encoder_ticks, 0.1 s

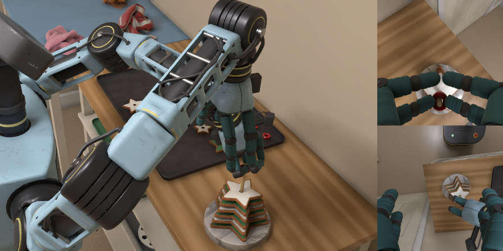R joints -17 145 50 75 140 -115 -60, 398 -259 369, 0 0 -100, 0 100 0, 112, tips 19 -66 131, 19 66 131, -19 66 131, -19 -66 131. L joints 120 -11 -99 60 -77 68 -49, 528 -182 191, 44 -28 -85, -53 -85 0, 1, tips 19 10 106, 19 -8 106, -19 -14 109, -19 14 109. Torso joints 553. Base. Camera 73 -852 912, 31 73 -61, 93 -37 4
1856,3698,2612,2901,3646,739,1366,112,19,-66,131,19,66,131,-19,66,131,-19,-66,131,3419,1923,919,2734,1173,2819,1489,1,19,10,106,19,-8,106,-19,-14,109,-19,14,109,553,0,0,2048

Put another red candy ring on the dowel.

1855,3699,2612,2901,3646,739,1366,112,19,-66,131,19,66,131,-19,66,131,-19,-66,131,3431,1989,846,2930,1038,2664,1670,1,19,10,106,19,-8,105,-19,-8,105,-19,8,105,553,0,0,2048
